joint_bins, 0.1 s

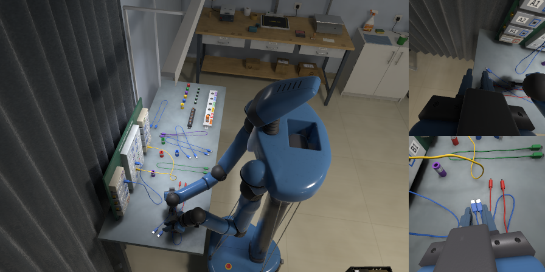R joints -42 29 62 -42 -110 109, 516 -18 69, 18 -69 -70, -97 -25 0, 25. L joints 23 -3 143 16 -97 -15, 469 311 253, 71 -1 -71, -1 -100 0, 22. Torso joints 691. Base. Camera 240 1045 1686, 6 -70 -71, -99 -14 5

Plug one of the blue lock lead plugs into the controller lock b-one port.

130 125 132 127 129 124 68 128 128 128 128 128 128 61 128 128 128 128
